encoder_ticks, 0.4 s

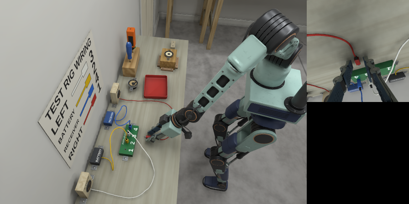R joints -65 48 -17 114 -107 14 154, 462 355 27, 56 7 -82, -12 99 0, 32. Torso joints 427. Camera 310 846 902, 18 -60 -78, -95 -31 2
1313,2590,1860,3345,832,2204,3797,32,427

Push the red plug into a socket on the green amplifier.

1321,2591,1869,3346,814,2211,3813,0,427
